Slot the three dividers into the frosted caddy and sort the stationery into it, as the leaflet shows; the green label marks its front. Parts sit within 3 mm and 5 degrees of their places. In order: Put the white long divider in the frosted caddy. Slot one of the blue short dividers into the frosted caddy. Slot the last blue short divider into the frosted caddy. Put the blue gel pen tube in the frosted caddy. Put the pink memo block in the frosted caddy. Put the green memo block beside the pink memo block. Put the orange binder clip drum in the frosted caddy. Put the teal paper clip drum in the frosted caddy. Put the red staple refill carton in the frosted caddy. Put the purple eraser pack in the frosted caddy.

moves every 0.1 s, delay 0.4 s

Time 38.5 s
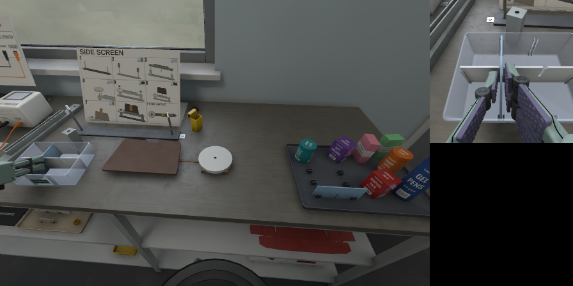C544 R359613344500562579600500499010e414600228 E500544

R500484500
R502473499
R507466499500500500509
R522466498500502500500
R537470497500504500500
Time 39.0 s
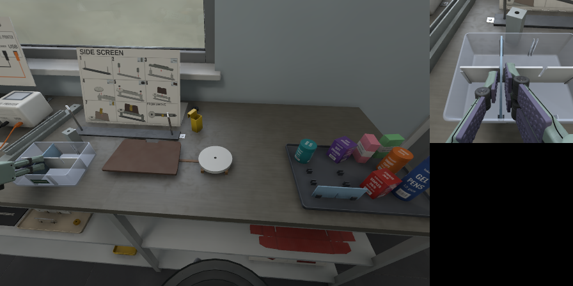C544 R359612344500562579600500499010e414599228 E500544

R548478496500507500500
R553486496500510499500
R557493496500512499500e504502487
R558496495500513499500
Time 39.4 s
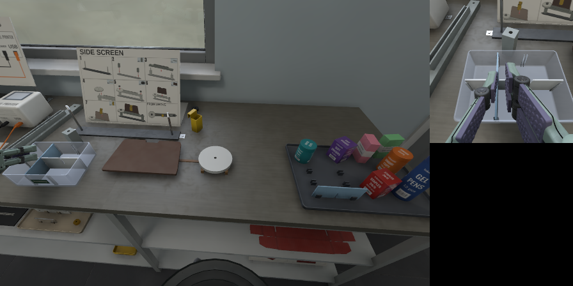C544 R363600344501562579600500499014e413593227 E500544

R557498495500513500500
R557499495500514500500
R558500495500514499500
R557499495500514499500
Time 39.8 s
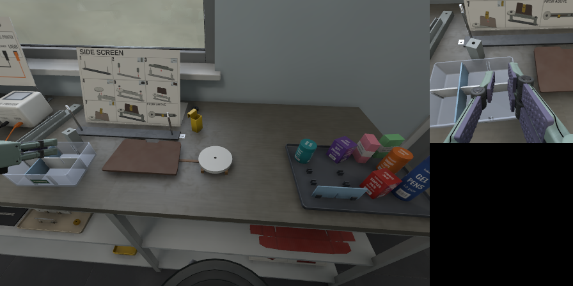C544 R388592342512562578599500484019e415593219 E500544

R556499495500513499500
R557499495500514499500
R556499495500514500500
R556499495500513500500
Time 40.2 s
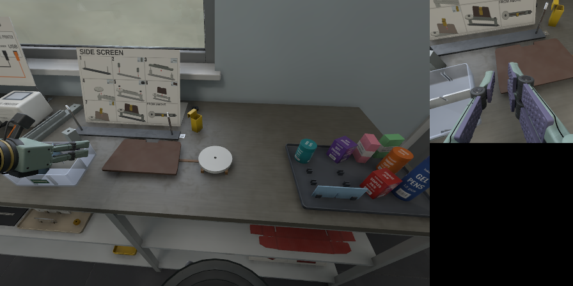C544 R411592340526562574594500467019e417596216 E500544

R557499495500513499500
R557499495500514499500
R556499495500514499500
R557499495500513500500e495496514
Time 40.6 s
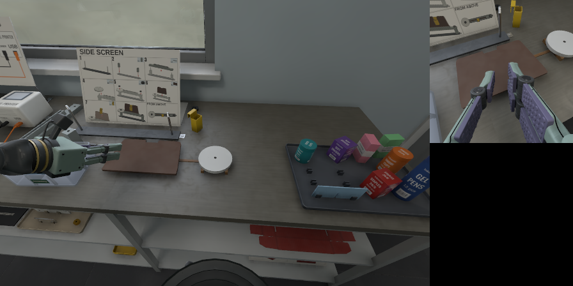C544 R432591338538562569587501452019e417597217 E500544

R557499495500513500500
R556499494500513499500
R555499495500513499500
R556499494500513500500
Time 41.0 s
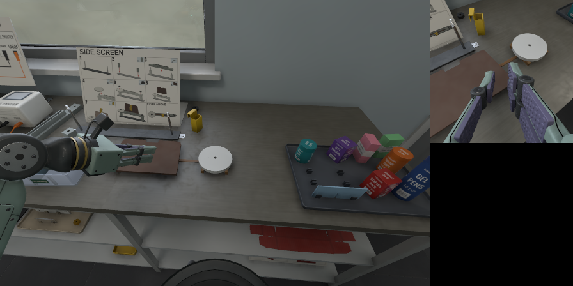C544 R456591336550562561577500436019e416598221 E500544

R557499494500513500500
R556499494500513499500
R555499495500513499500
R556499495500513500500
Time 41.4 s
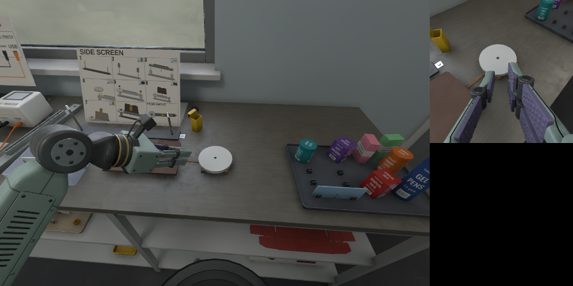C544 R480591334560562550564500423019e413596229 E500544

R554499495500513500500
R555499495500513499500e503482550
R556499494500513499500e507481553
R555498494500512499500
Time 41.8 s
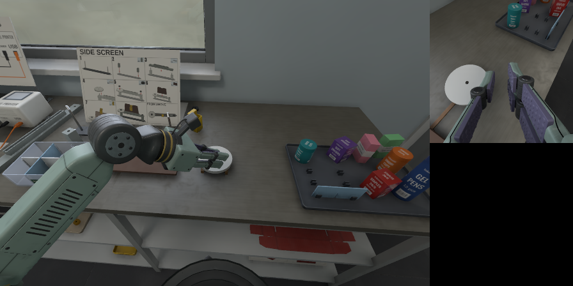C544 R507590331570562536546500411019e410590250 E500544

R555498494500512499500
R555499495501513499500
R554500495501513499500
R555501496500512500500
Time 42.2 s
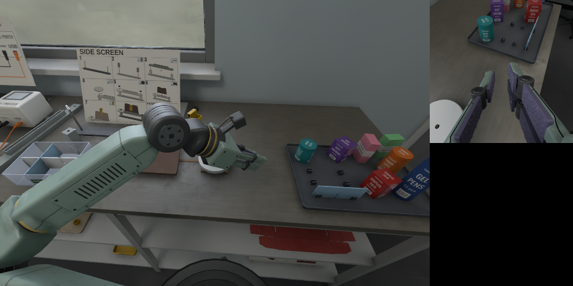C544 R527590329574562524531500405019e412584266 E500544

R554505496500512500500
R554508495500511499500
R548516496501509499500
R540522497501506499500
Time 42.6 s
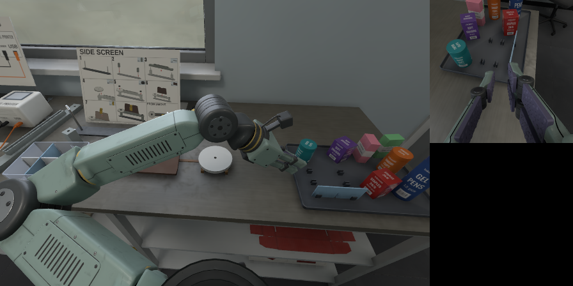C544 R551589326578562510512500401019e421577291 E500544

R525523499500503499500
R512519500500501500500
R503511501
R500504501
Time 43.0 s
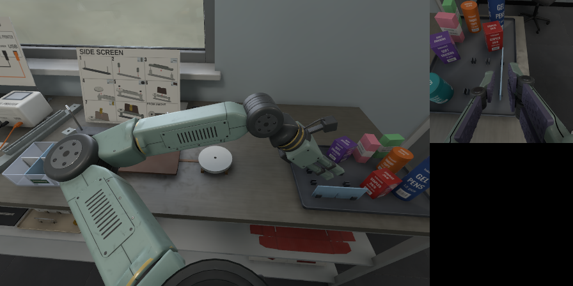C544 R575595324578562496495500400019e440573315 E500544

hold
hold
hold
hold
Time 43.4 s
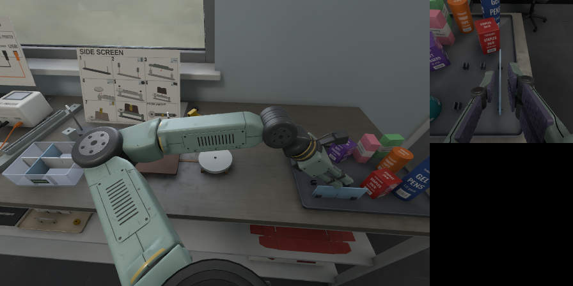C544 R580601324578562494493500400019e443574317 E500544

R504505500
R508512500
R508521500
R505525500
R502522500
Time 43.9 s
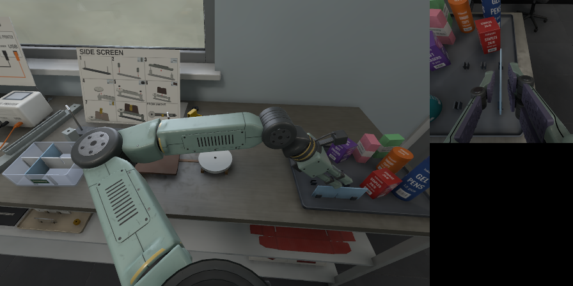C544 R580601324578562494493500400019e443574317 E500544

R500514500
R499507500
hold
hold
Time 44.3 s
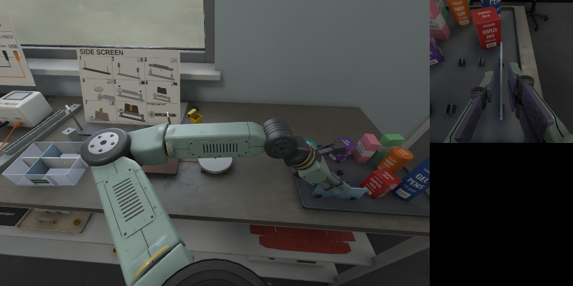C544 R583611324578562494493500400019e445578319 E500544

R500500500500500500481
hold
hold
hold
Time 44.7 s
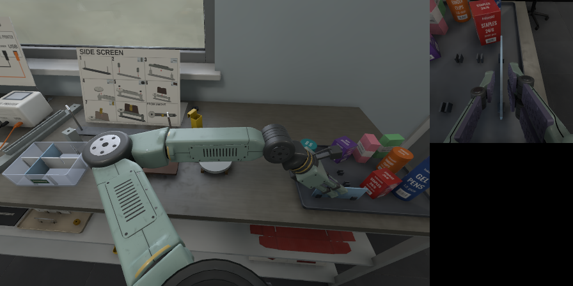C544 R583613324578562494493500400019e445578319 E500544

hold
hold
hold
hold
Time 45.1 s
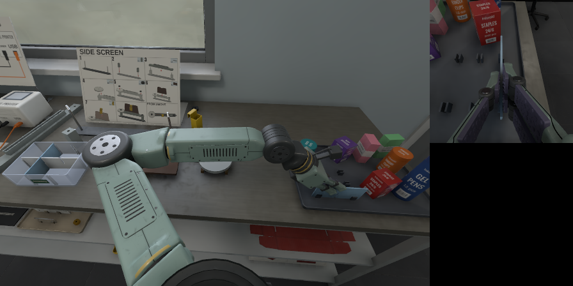C544 R583613324578562494493500400003e445578319 E500544

R500493500
R500484499
R497471495
R494461491
R490455486500499499500
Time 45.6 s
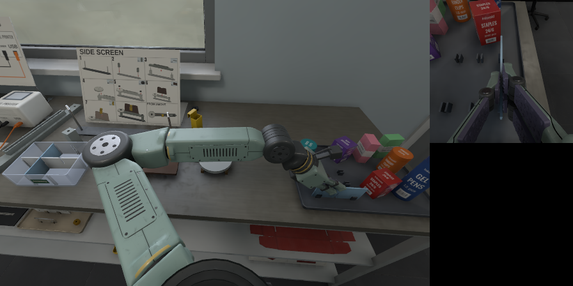C544 R583612324578562494493500400002e445578319 E500544

R484456483500497499500
R471464487500494500500
R459472495500491500500
R449480504499489500500
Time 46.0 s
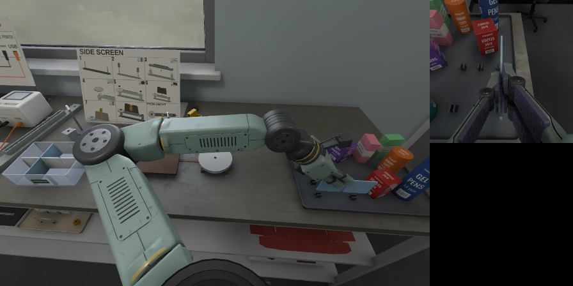C544 R580596320579562495494500400002e442570317 E500544

R445487509499488500500
R444492511499487500500
R442495513500486500500
R442497513500487500500
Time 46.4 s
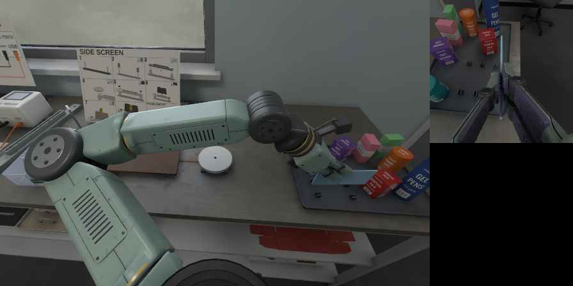C544 R567585317579562504504501400002e433566307 E500544

R443499514500487500500
R443500515499486500500
R443501515499486501500
R442501514500487501500
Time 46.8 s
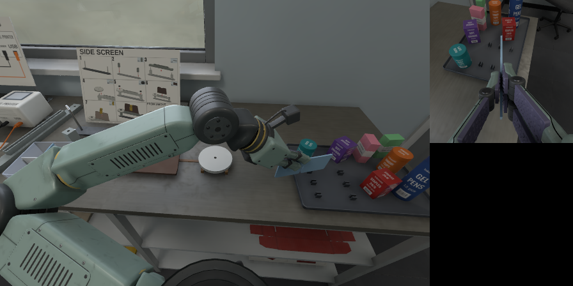C544 R543581322577561518523500403002e418573284 E500544

R443501514500487501500
R442502513500486500500
R442502513500486500500
R442502512500486501500
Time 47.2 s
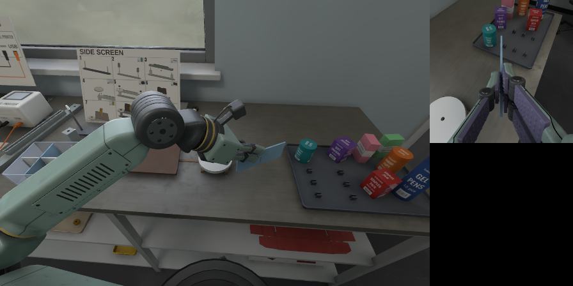C544 R517581328571561534543500410002e410585257 E500544

R442501512499486501500
R441502511499486500500
R441502510500486500500
R441502509500486501500
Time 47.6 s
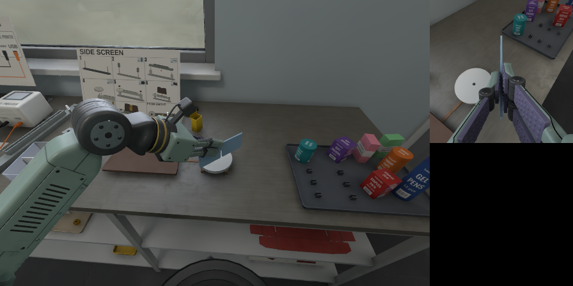C544 R496581332565561546558500418002e410591244 E500544

R441501508500486501500
R441501508500486500500
R441502507500486500500
R442502506500486501500e503495486
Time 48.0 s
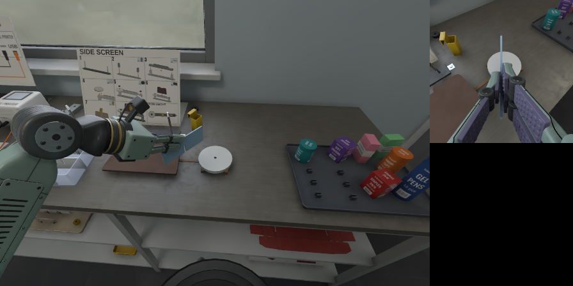C544 R471582336554561557573500431002e412595232 E500544

R442501506500486501500
R441501506500486501500
R441502505500486500500
R442501504500486500500
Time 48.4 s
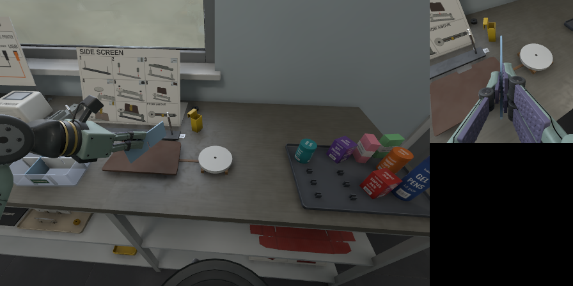C544 R444582340541561568586499449002e414595223 E500544

R441501504500485500500
R441502503500485501500
R442504503500486501500
R443506503500486501500
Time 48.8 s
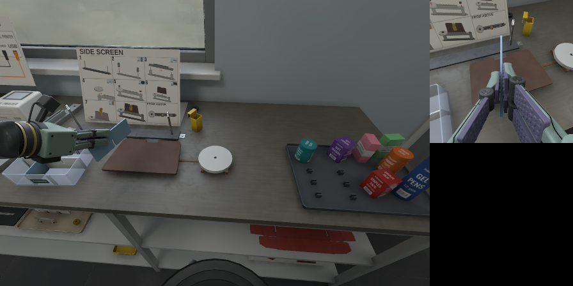C544 R422583341528562573593499464002e415594221 E500544

R444511503500487500500
R448518503500489500500
R457524503500492501500
R473525503500495501500
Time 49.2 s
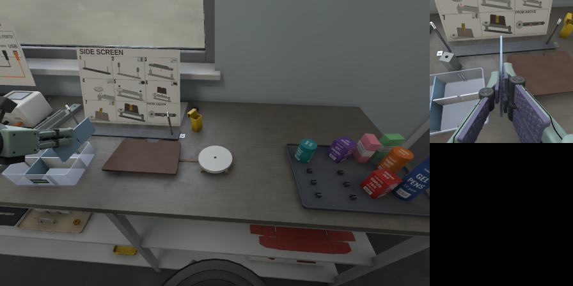C544 R397584342513562578599499484002e415592221 E500544

R488521502
R497512502
hold
hold
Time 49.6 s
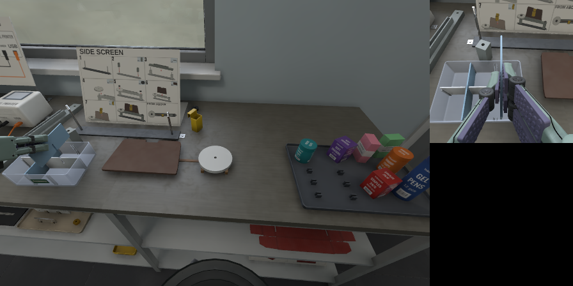C544 R377592343502562578600500498002e414593223 E500544

hold
R500504500500499500500
R500507500
R500509500
R500509500
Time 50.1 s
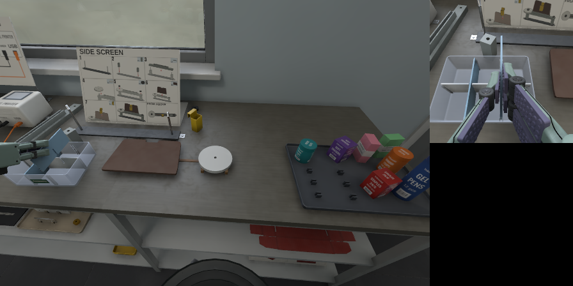C544 R375596344501562579600500499002e414596224 E500544

R500510500
R500511500
R500513500
R500514500
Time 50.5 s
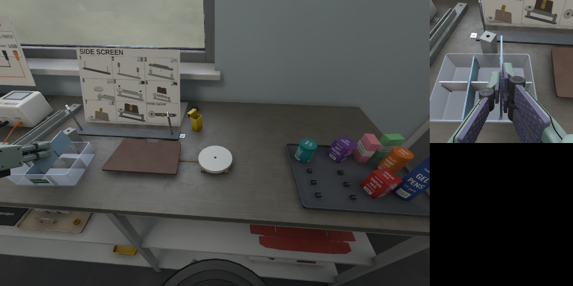C544 R375599344500562579600500500002e415598223 E500544

R500515500
R500516500
R500516500
R500514500
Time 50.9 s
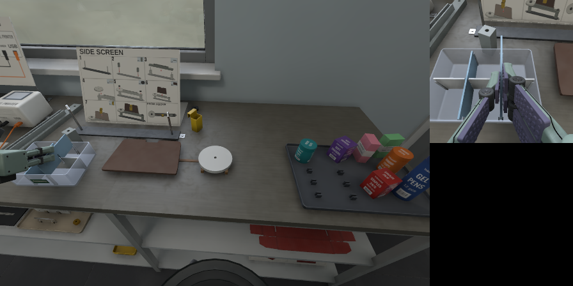C544 R375604344500562579600500500002e416601223 E500544

R500510500
R500507500
hold
hold
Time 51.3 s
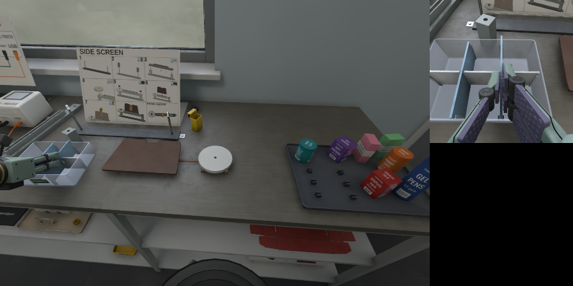C544 R375610344500562579600500500002e417605222 E500544

R500501500500500500510
R500501500500500500504
hold
hold
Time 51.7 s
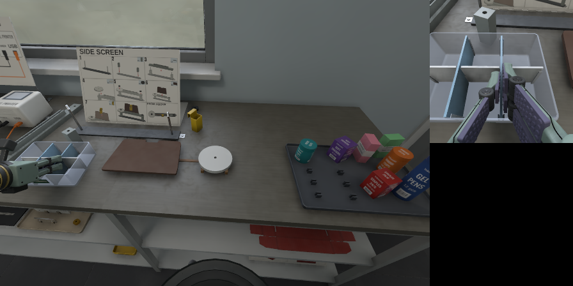C544 R375612344500562579600500500002e417605222 E500544

hold
hold
R500492500
R501483500
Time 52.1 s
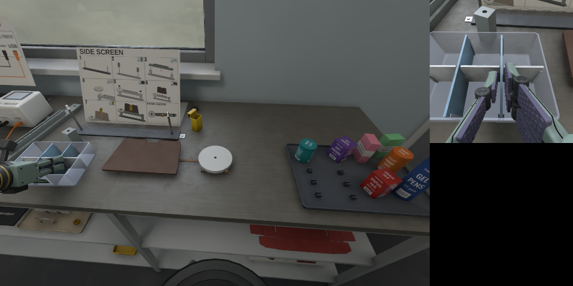C544 R375613344500562579600500500010e417606222 E500544

R503472499
R509465499500500500540
R524464500500501500540
R540470501500502500540
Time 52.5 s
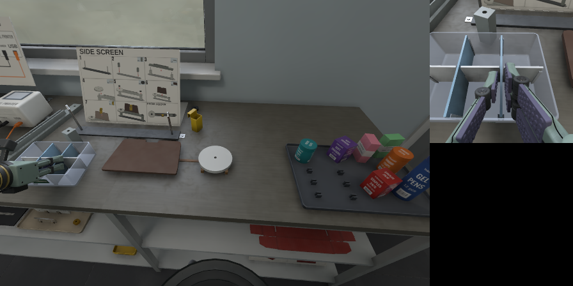C544 R375612344500562579600500500010e417605222 E500544

R550477503500502500540
R553485505500503500540
R556491507501504499540
R557494509501504499500
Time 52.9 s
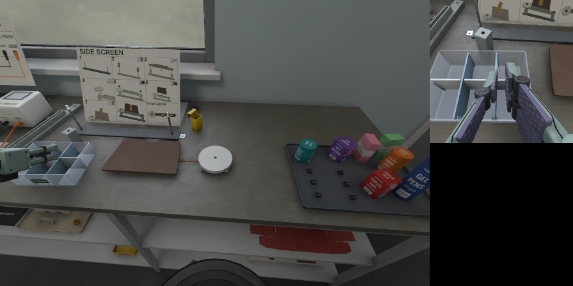C544 R380599344501562579600500499013e416598221 E500544

R557495509501504499500
R557496509501505500500
R558496509501505500500
R556497508501504500500
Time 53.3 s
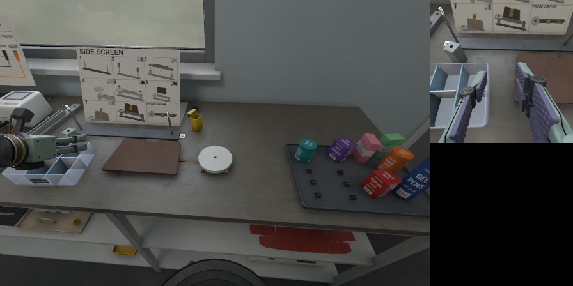C544 R402591346503562579600500496046e416595219 E500544

R556497508501504499500
R557497509501505499500
R557496509500505500500
R557496508500504500500
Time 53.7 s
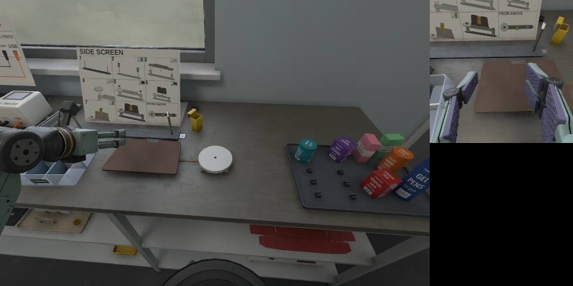C544 R429589350508561579599500489068e414592222 E500544

R558496508501504499500
R557496508501504499500
R558496508501505500500
R558496508501505500500
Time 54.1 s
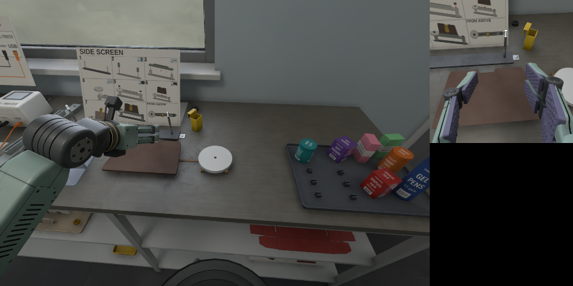C544 R450588353512560579599500484068e412589228 E500544

R558496508501504499500
R557496508501504499500e505476550
R558496507501504500500
R556496506501504500500
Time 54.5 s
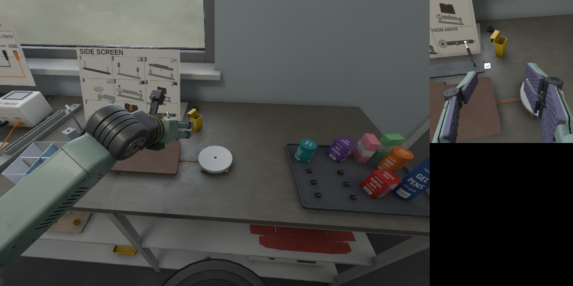C544 R478586357518559579598500478068e410579248 E500544

R558497504501505499500
R556497500501504499500
R557496495501504500500
R557496491501504500500
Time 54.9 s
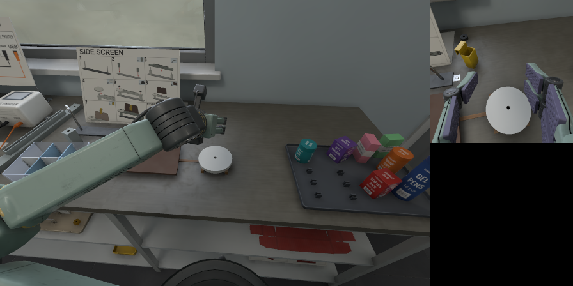C544 R502584361522558578596500473068e413569271 E500544

R557496487501505500500e534476545
R555496484501505500500e537476541
R555496481501504499500e542475539
R555496480500504499500
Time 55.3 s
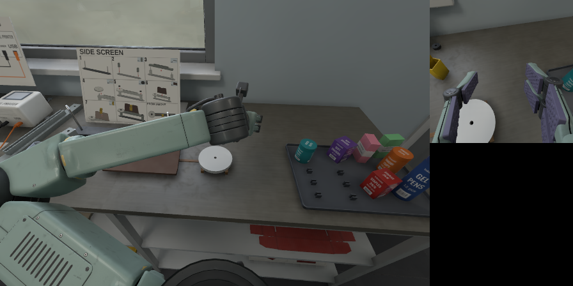C544 R526583360527557577594500467068e425560293 E500544

R553497480500504500500
R554496480501504500500e555496540
R553496480501504499500e557505538
R553497481501504499500e560509534
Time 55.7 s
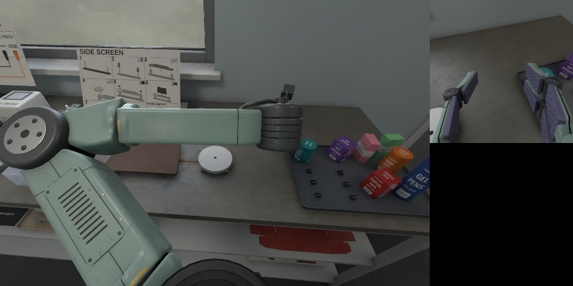C544 R547582354531556577593500462068e437552306 E500544

R553497480501504500500e561503526
R554497479500504500500
R554496480501504499500
R555495480501505499500e560500509
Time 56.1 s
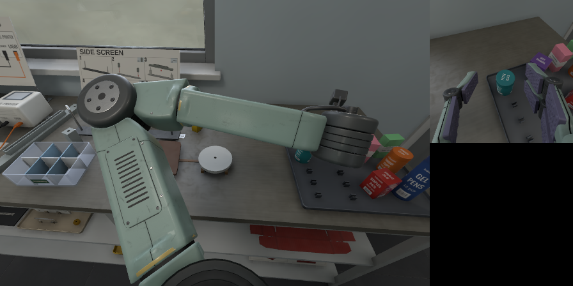C544 R570580346536556575590500457068e460548322 E500544

R554496480501505499500e559510508
R554497480500504500500e558507503
R554497480501504500500
R554496480501504499500
